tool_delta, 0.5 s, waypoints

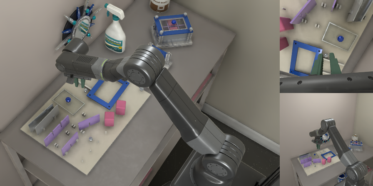R -154 1303 893, 0 100 0, -99 0 14, 15. Base. Camera 1445, 6 83 55, 100 -8 0

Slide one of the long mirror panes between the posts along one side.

R630633512499501555500
